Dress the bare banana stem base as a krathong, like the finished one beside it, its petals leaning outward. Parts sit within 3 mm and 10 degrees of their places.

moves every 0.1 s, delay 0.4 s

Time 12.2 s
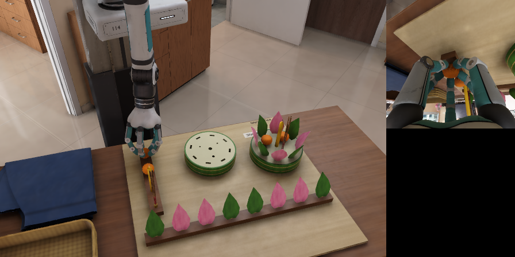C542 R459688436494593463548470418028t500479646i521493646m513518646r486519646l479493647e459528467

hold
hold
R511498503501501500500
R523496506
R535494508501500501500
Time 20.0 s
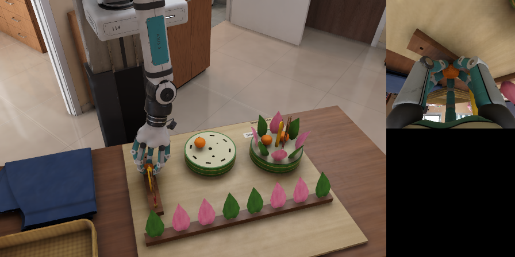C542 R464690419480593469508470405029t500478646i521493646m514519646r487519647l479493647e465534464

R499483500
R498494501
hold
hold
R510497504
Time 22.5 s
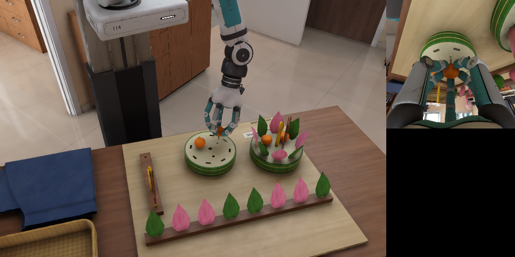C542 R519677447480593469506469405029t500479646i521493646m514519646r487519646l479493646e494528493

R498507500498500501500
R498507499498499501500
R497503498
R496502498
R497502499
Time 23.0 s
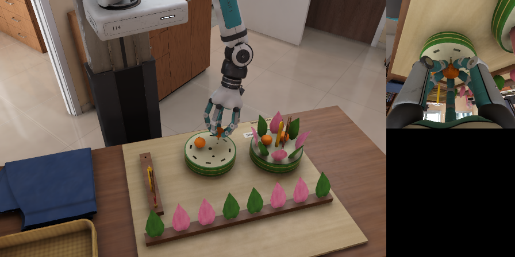C542 R519679447479592467506468405029t500479646i521493646m514519646r487519646l479493646e495530493

R498503500
R499503501
hold
hold
hold
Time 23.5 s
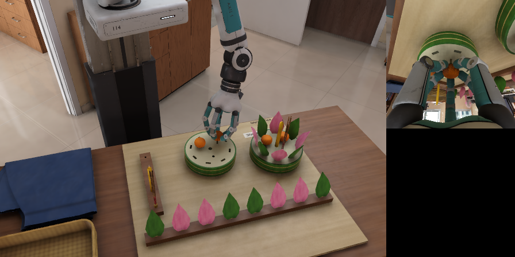C542 R519681446479592466507467406029t500479646i521493646m514519646r487519646l479493646e496531492

R499503501
R499506501
R499506501
R499504501
hold
hold
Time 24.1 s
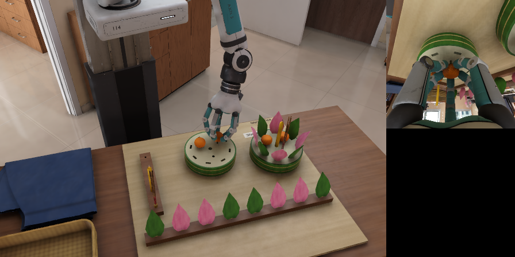C542 R519683446479592466507467406029t500479646i521493646m514519646r486519646l479493646e497533491

hold
Rt500504498i495503497m496494497r504494497l506502497
R499498500t500501500i499500500m500499500r500499500l501500500
Rt500499500i501500500m500501500r500501500l499500500
Rm500501500
Rt500499499i501500499m500501499r500500499l499500499
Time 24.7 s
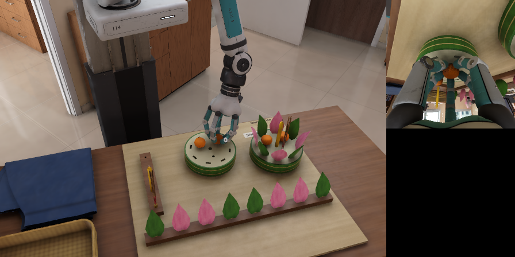C542 R519684446479592466507467406030t500478646i522493646m514520646r486519647l479493646e497534491

R499497501t500499499m501501499r499501499
R499494502t500494500i505498500m503504500r497504500l495498500
R500491503t500491500i508497500m505506500r494507500l492497500
R501487505t500488500i511496500m507508500r493509500l489496500
R502483506t500490500i510497500m506507500l490497500
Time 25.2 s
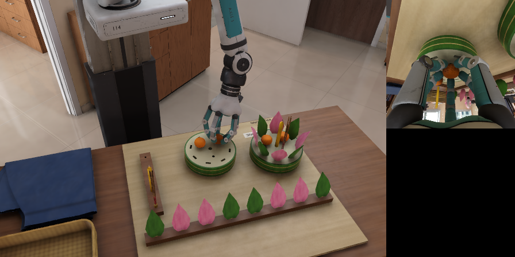C542 R519684446479592466507467406034t500476646i523493646m515522646r485521646l477493646e497533491

R502476505
R499472502
R493475494
R488482489
R491490491
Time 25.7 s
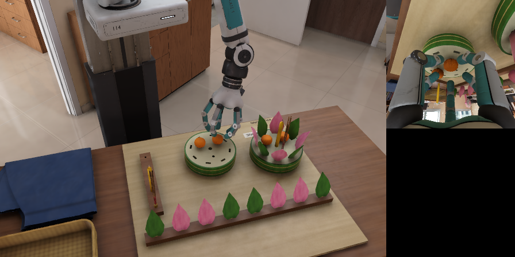C542 R520676449479592466507467406058t500463646i535489646m522530646r478530646l465489646e494527495

R496496496
hold
hold
hold
hold
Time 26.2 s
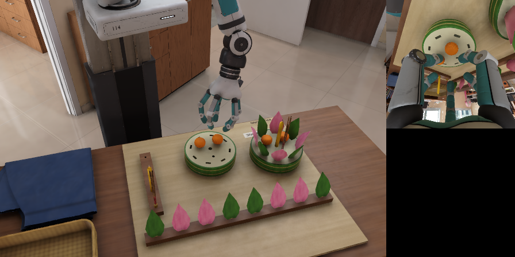C542 R517668445479592467507467406060t500462646i536489646m522531646r478530646l464488646e489522495

Rt500497501i504498502m501502501r498503501l496498501
Rt500485505i519494504m509512504r491513504l482494504
Rt500469505i543486501m517523504r483524504l457486501
Rt500456500i564479487m526535500r475535500l435479488
Rt500463497i558481480m523532497r477532497l441481480
Rt500477496i538487481m515521496
Rt500490497i517494488m507510497l484495488
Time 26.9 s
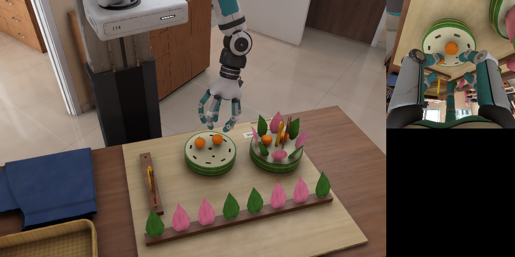C542 R517668445479592466507467406086t500448651i553483650m530541650r470541650l448483650e489522495

Rt500496498i507498494l493498494
Rr499501499
R497498498500499500500t500508499m499498499r501498499
R495498495499497501500t500512500m496495499r504495499
R492497491499494502500t500513500m494492500r505492500
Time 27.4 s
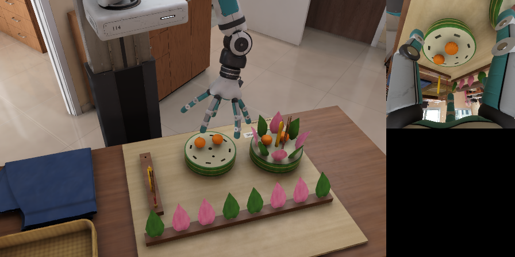C542 R517668445479592466507467406158t500411647i611464630m552572647r448572647l389464631e489522495

R490497488499492503500t500509500m494492500r506492500
R488496486498491504500t500507500m494492500r506491500
R487495484498489505500m494491500r507491500
R487495483498488505500t500504500m493491500r507491500
R486495483498489504500t500505500m493491500r507491500
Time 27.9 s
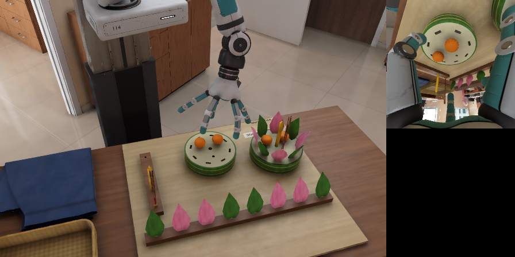C542 R515667441479591464516467407141t500424647i612464629m547565647r453565647l388464630e488521494

R486495482498489505500t500506500m493491500r507491500
R486495482498488505500t500507500m493490500r507490500
R485495482498488505500t500507500m493490500r507490500
R485495482497489505500t500508500m493490500r507490500
R486495482497489505500t500508500m493491500r507490500
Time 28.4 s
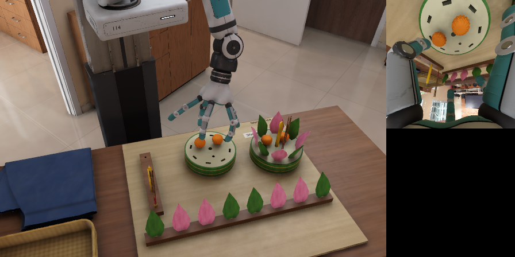C542 R509665432479588457536466413117t500431647i612464629m538553647r462553647l388464630e484520491

R486495482498489504500t500508500m493490500r507490500
R486494482498489504500t500508500m493490500r507490500
R485494481498488505500t500509500m493490500r507490500
R485494481499488505500t500511500m493490500r507490500
R485495482499488504500t500511500m493490500r507490500
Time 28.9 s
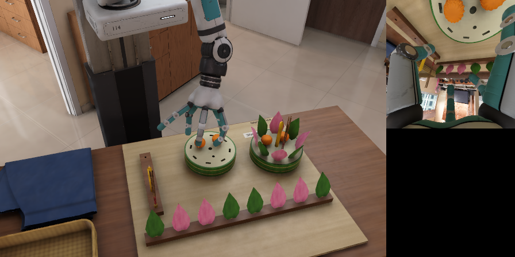C542 R501663420482584448559467426084t500443647i612464629m528538647r473538647l388464630e479520487

R485495482498488504500t500512500m497495500r503495500
R485495481498489504500t500511500m497495500r503496500
R485495481499489504500t500512500
R485496482499488505500t500504499m498498499r502498499
R485497483499488505500t500504498i500500501m497496498r503496498l502500501
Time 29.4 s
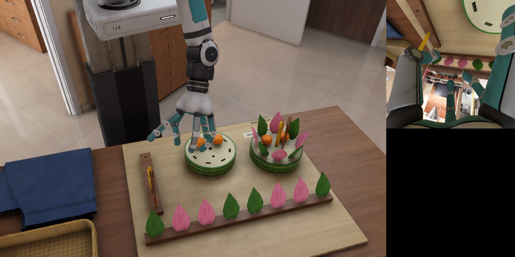C542 R494660411487581443576471441054t500457647i612464629m519526647r482525647l388464630e473518483

R484499484499489505500t500501500i501500500m499500500r501499500l499500499
R483501485499489505500t500503500
R483503487499488505500t500502501
R483505489499489505500t500499500m500499500
R483508491499489506500t500503499i498500501m498497498r502497498l502500502
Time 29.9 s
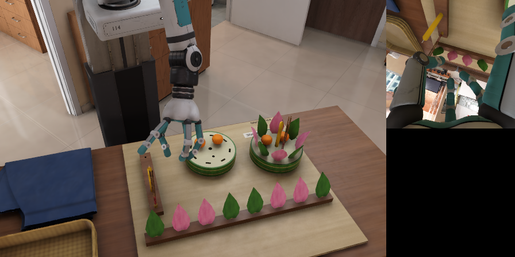C542 R486659399493579439590479462039t500469646i613463629m515521646r485521646l389464630e467519478

R484511494499489506500t500502500i499500500m501500500r500501500l500499500
R485514497499489506500m501501500
R486516500499490506500r499502501
R487517502499491505500
R489517505499491505500i500500501
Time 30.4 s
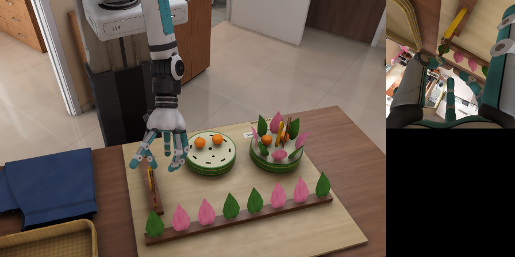C542 R479662393498578437597488481037t500471646i612464630m515521646r485521646l387464629e461522473

R491515507499492504500
R494511506500495503500i500500501
R497506504500498501500
hold
Ri501500499
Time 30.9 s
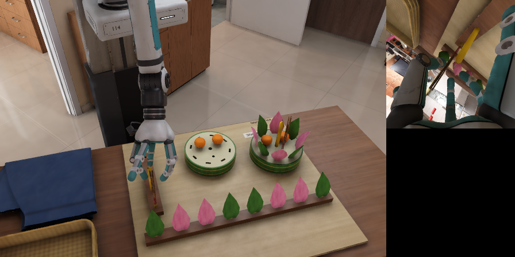C542 R472671394501577436600498500039t500472646i613463629m516522646r484522647l387463629e459528467

R499499501
hold
Ri502499498
R499500497t500503500i501499498m498498500r502497500
R501502490t500506500m496495500r504494500
R501503486t500509500m494492500r506491500
R500503486m496494500r503495499
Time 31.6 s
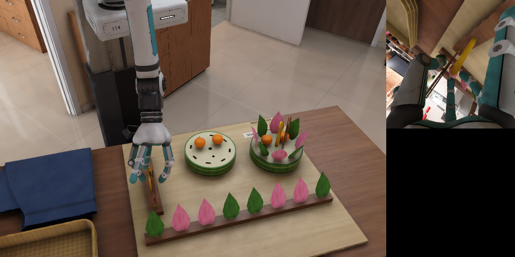C542 R471674395502577436600500503039t500472646i612464631m516522646r484522647l387463629e459529466

R499502488m497496500r503495499
R499501493t500501500m500499500r501499500
R499500497t500503499i503499497m498497499r503496499l502501502
Rt500501500i504499496m499499500r500499500l500501500
Rr500499500
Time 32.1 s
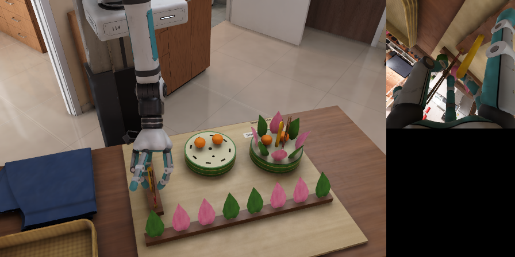C542 R472675389502577436600500503022t500481646i609465633m511516647r489515647l387463629e459532463

Rt500503499i503499497m498497499r502498499l501501501
Rt500500501i504499496m499499500r500500501l499500499
Rt500505499m498498500r502498500
Rt500505499m498498500r502498500
Rt500505499
Rt500505499m498497499r502497499
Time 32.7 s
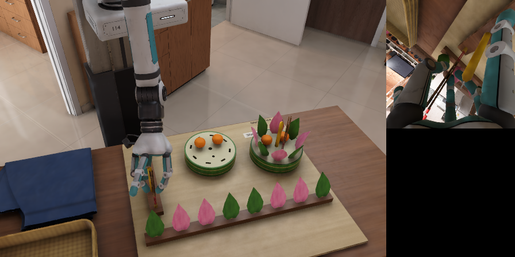C542 R472676387502577436600500503015t500484646i608465633m509512646r491512646l388464630e458533463

Rt500505499m498497499r502497499
Rm498497499r502496498
Rt500505499m498497499r503496498
Rm498496499
Rm498496498
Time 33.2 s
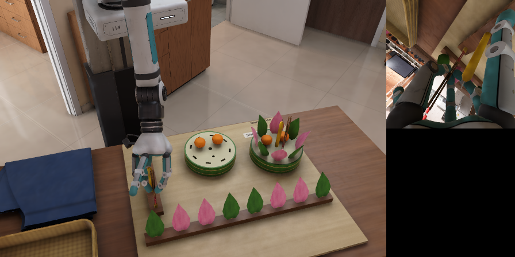C542 R472676387502577436600500503007t500490646i608465633m507511646r493510646l387464629e458533463

Rt500505499
hold
hold
hold
R499493501
R499485501
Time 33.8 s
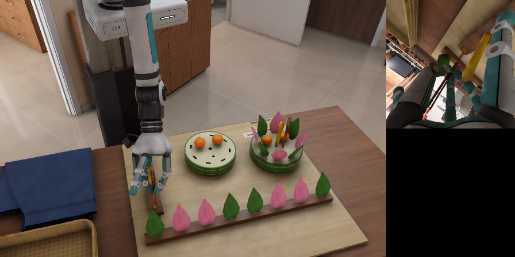C542 R472676387502577436600500503007t500491647i608465633m507510647r493510647l387464629e458533463

R499477500
R499474501
R499482501
hold
hold
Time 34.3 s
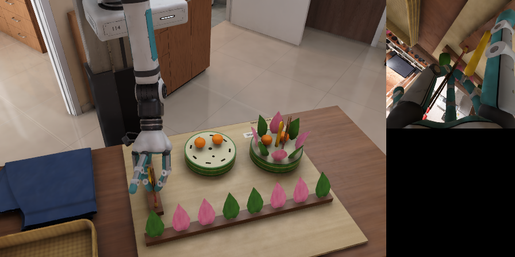C542 R472672387502577436600500503007t500491648i608465633m508510647r493510647l387464629e457528466

hold
R509498509500500501500
R519496519
R528493528501500501500
R534492534
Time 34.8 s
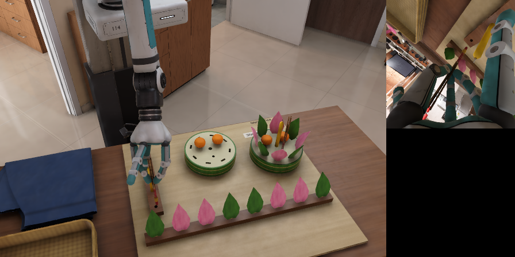C542 R472666387502577436600500503007t500491648i608465633m508510647r493510647l387464629e457525468

R537492538502500501500
R536492538502500501500
R536492538502500501500
R535492539502501501500
R534495539503501500500
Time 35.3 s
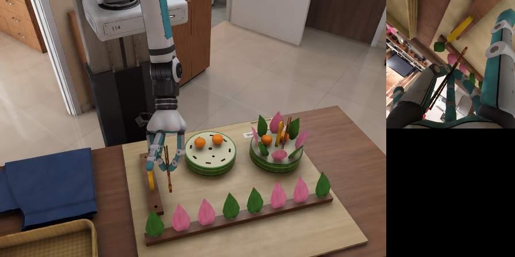C542 R488663403500578437600502503007t500491648i608465633m508510647r493510647l387464629e467520477

R533500537503500500500
R528505532
R522508525502500500500
R512506515502500500500
R504501506
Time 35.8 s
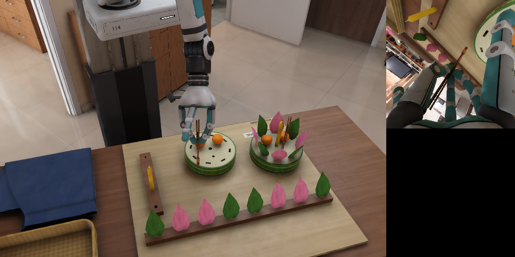C542 R507660424499580441600503502007t500491648i608465633m508510647r493510647l387464629e479517490

R499499501
hold
hold
hold
R500502500501500500500
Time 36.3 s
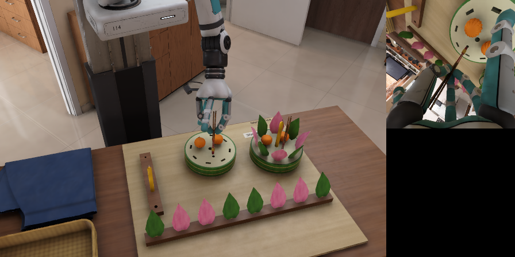C542 R514663432498581442600504502007t500491648i608465633m508510647r493510647l387464629e484518494

R500505499
R499505499
R499503499
R500502499
R500502499
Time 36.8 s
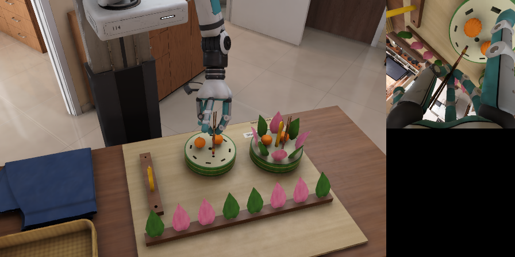C542 R514664431498582443600504502007t500491648i608465633m508510647r493510647l387464629e484519493

R499502499
R498503500
hold
hold
R499499501
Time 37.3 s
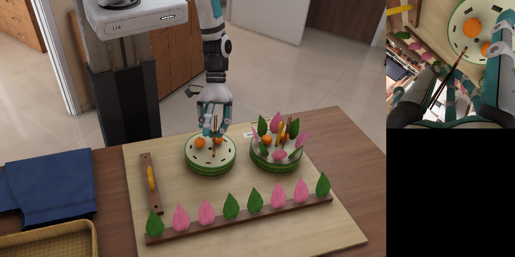C542 R515666431498582443600504502007t500491648i608465633m508510647r493510647l387464629e485521492

hold
R499500501
R498503501
R498506501
R498505500
R499503500
hold
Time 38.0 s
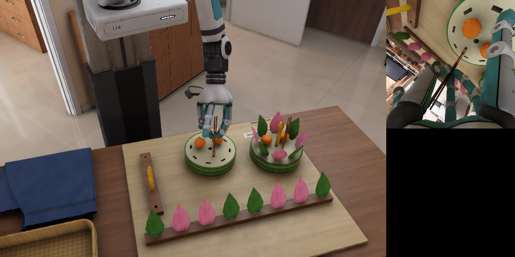C542 R514668431498582443600504502007t500491648i608465633m508510647r493510647l387464629e486522491

R499500501
hold
hold
Rt500504498i501500500m498497498r502497498
R498499500t500501499m499499499r501499499
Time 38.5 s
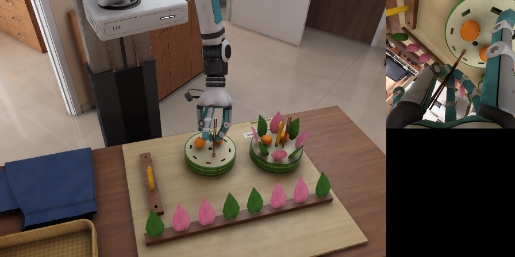C542 R514670431498582443600504502007t500491648i608465633m508510647r493510647l387464629e487523490

Rt500499500m500501500r500501500
Ri499500500m501501500
R499499501t500499500i500499500r499501500
R499498501t500499500m501501500r499501500
R499497503t500497500i501500500m502503500r498503500
R499497507t500492499i501500499m504505500r496505500
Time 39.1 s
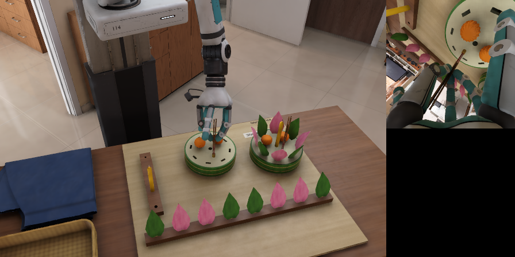C542 R514670431498582443600504502009t500489648i608465633m508511647r493511647l387464629e487523490

R499494517t500490499i502500498m505508500r494507500
R497490525t500488499i503499497m506509500r493509500
R485485527499500498500t500489500m507510500r493510500
R471482523497500497500t500492500
R458486508496500497500m503504500r497504500
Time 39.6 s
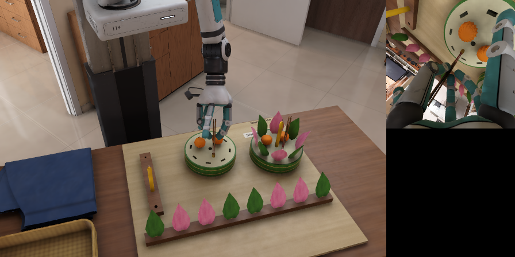C542 R515668435498582443600504502020t500483647i608465634m511515646r489515646l387464629e487521493

R451493491496501497500m501500500r499501500
R453501476497503498500
R459507467498504499500i504499496
R463509462498504500500m499500500
R463507461498503501500
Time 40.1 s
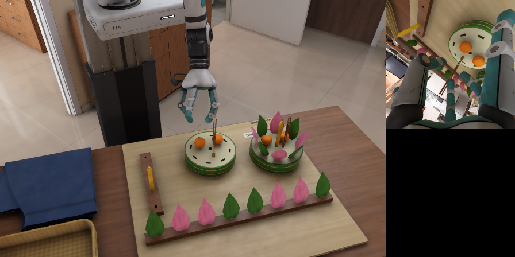C542 R498661441502579439600499502043t500471647i608465633m518524646r482524646l387464629e478513495

R464505461499502501500
R466504461499502501500
R471504466
R477503473499501501500
R486501484
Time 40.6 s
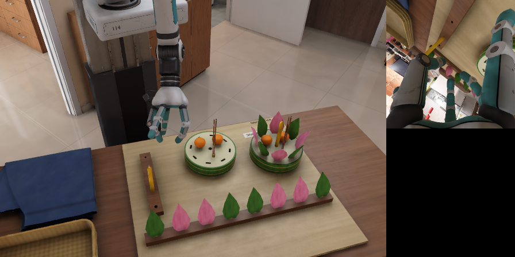C542 R478666420498577437600499496042t500471647i609465633m517524646r482524646l387464629e467518480

R494499495
R499499500
hold
hold
hold
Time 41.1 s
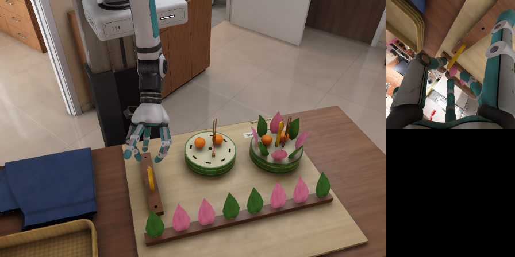C542 R468667408496577436600500495042t500471647i608465633m517524646r482524646l387464629e460521473

R500508495t500504500i504498496m499497500r502497500
R500516489t500507500m497495500r504495500
R500517488t500510500m495492500r506492500
R499514491t500505500m494492500r506492500
R498509495t500505500m497496500r503496500
R499504497t500501500m499500500r500499500
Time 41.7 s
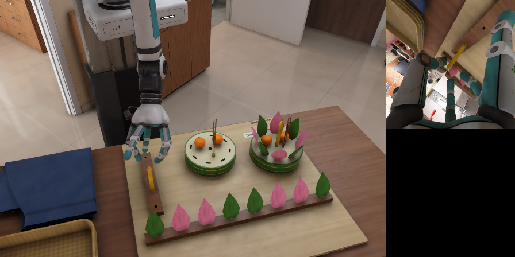C542 R468670406496577436600500494040t500473647i609465633m516523646r483523646l387464629e460524470

R499501500t500505498i502500498m498498498r502498498l502500502
R499500501t500501500i503499497m499499500r501499500l500499500
Rt500503499m499498499r502498499l501500501
Rt500505497i501500499m498496498r503496498l504501504
Rt500504500i499501501m499498500r501498500l506502505
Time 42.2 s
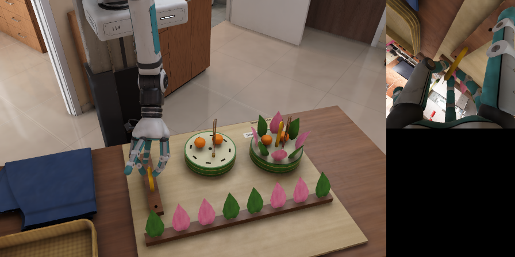C542 R468676402496577436600500494022t500482647i610464632m511516646r488516646l387464629e461529466

Rt500505499m498498500r501498500
Rt500505499m498498500r501498500l503501502
Rt500505499m498498500r502498500
Rt500505499i502499498m499498500
Rt500505499m499497500
